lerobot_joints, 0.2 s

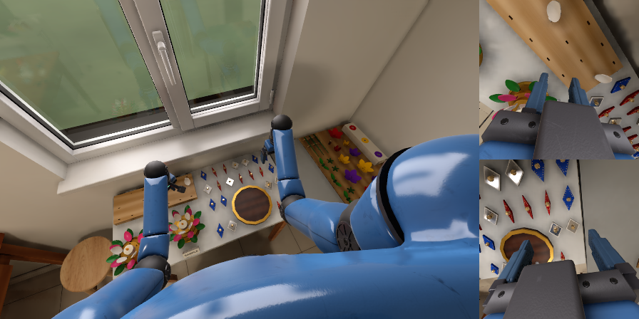R joints 16 18 90 0 -108 -16, 523 -341 964, 0 0 -100, 0 -100 0, 94. L joints -9 13 88 -7 -95 48, 535 169 911, 11 10 -99, 63 -77 -1, 37. Torso joints 791. Base. Camera 97 -23 1705, 52 -18 -83, -33 -94 0
{"right_j1.pos": 15.8, "right_j2.pos": 18.1, "right_j3.pos": 90.3, "right_j4.pos": 0.0, "right_j5.pos": -108.4, "right_j6.pos": -15.8, "right_grip.pos": 100, "left_j1.pos": -9.1, "left_j2.pos": 12.7, "left_j3.pos": 87.8, "left_j4.pos": -6.8, "left_j5.pos": -94.9, "left_j6.pos": 47.6, "left_grip.pos": 40, "t1.pos": 791.5, "forward.pos": 0.0, "left.pos": 0.0, "turn_left.pos": 0.0}

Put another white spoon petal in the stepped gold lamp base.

{"right_j1.pos": 15.8, "right_j2.pos": 18.1, "right_j3.pos": 90.3, "right_j4.pos": 0.0, "right_j5.pos": -108.4, "right_j6.pos": -15.8, "right_grip.pos": 100, "left_j1.pos": -12.1, "left_j2.pos": 17.4, "left_j3.pos": 81.2, "left_j4.pos": -5.3, "left_j5.pos": -90.4, "left_j6.pos": 33.6, "left_grip.pos": 40, "t1.pos": 791.5, "forward.pos": 0.0, "left.pos": 0.0, "turn_left.pos": 0.0}
